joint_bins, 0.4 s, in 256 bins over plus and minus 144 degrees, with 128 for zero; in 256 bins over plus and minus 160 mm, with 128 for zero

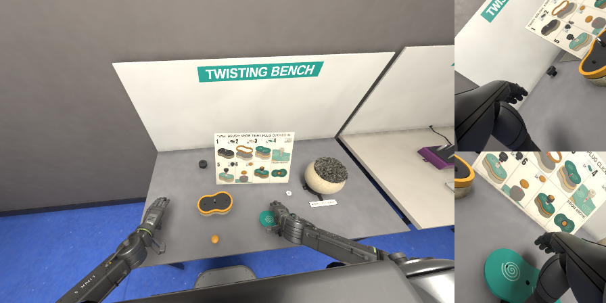R joints -7 52 -48 111 -10 -53 82, 332 -251 63, -2 2 -100, 98 -17 -2, 81, tips 13 -22 97, 18 101 97, 3 102 98, -10 102 95, -23 97 78. L joints -20 45 -28 112 -37 -27 67, 391 237 121, 42 4 -91, -88 27 -39, 81, tips 12 18 100, 18 -96 101, 3 -96 101, -10 -98 98, -23 -92 83. Torso joints 927. Base. Head -7 49. Camera 129 -10 795, 65 -8 -75, -12 -99 0

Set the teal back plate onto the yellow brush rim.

128 128 128 128 128 128 128 255 128 128 128 128 128 128 128 128 128 128 128 128 128 128 128 128 128 128 128 128 128 128 255 128 128 128 128 128 128 128 128 128 128 128 128 128 128 128 128 128 128 128 128 128
